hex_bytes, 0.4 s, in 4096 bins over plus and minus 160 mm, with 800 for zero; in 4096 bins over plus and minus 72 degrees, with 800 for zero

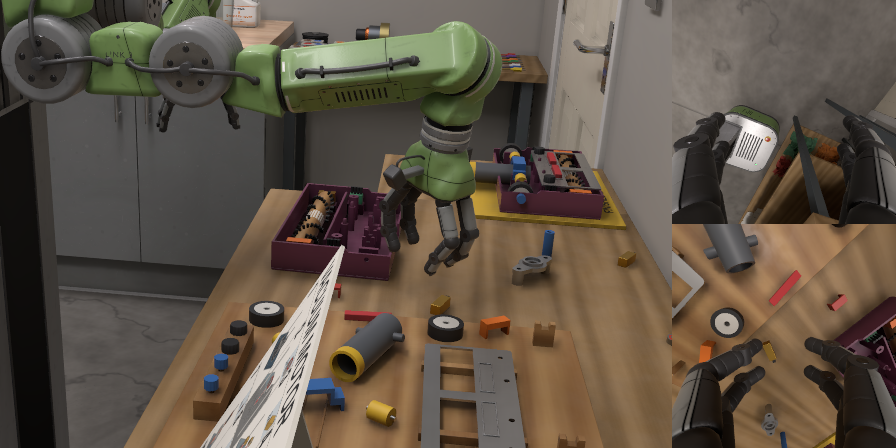R 129 434 1087, -9 98 15, -68 -17 71, 46, tips 18 -31 147, 18 31 147, -18 31 147, -18 -31 147. L -262 466 1822, 0 100 0, 95 0 31, 126, tips 18 74 147, 18 -74 147, -18 -74 147, -18 74 147. Base. Camera 524, 1 35 94, 100 -4 0

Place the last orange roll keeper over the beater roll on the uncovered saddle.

7834EA7997C37BA332A12800800800800800800800800800800800800800800800800800800000800800800800800800800800800800800800800800800
